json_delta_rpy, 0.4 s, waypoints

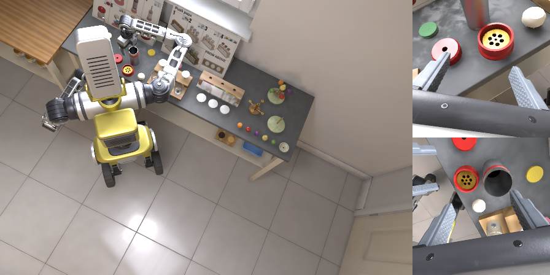R 429 -146 189, 0 0 -100, 63 -78 0, 80. L 393 -35 55, 33 -75 -57, -93 -17 -32, 86. Base. Camera -593 -64 1734, 26 -21 -94, -28 -95 14

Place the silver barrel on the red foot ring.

{"right": {"position": {"x": 17.4, "y": -16.6, "z": -15.1}, "rotation": {"roll": -0.2, "pitch": -0.1, "yaw": 39.0}}, "left": {"position": {"x": -13.8, "y": -34.6, "z": -11.4}, "rotation": {"roll": -17.3, "pitch": 14.2, "yaw": 5.5}}, "base": {"forward": 0.5, "left": -0.1, "turn_left": 0.0}}
